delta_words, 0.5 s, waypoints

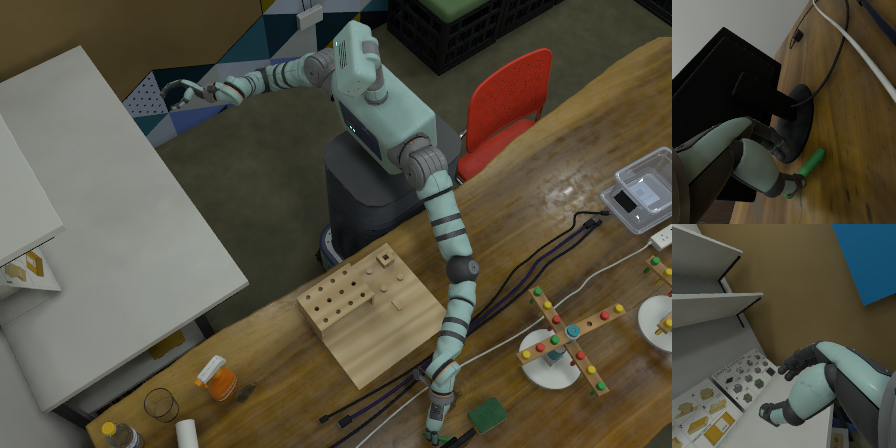R -550 1459 1283, -80 23 -55, -59 -15 80, 42, tips 13 12 104, 18 67 105, 3 67 105. L 222 1763 364, 18 97 -19, 31 13 94, 29, tips 13 -18 105, 18 -60 105, 4 -61 106. Base. Camera 1809, -2 87 50, 100 3 0

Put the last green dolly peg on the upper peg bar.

R right 0 open 1i500500500m500500500 L right 7 down 32 near 8 close 9t500496500i500504500m500505500 B500500500
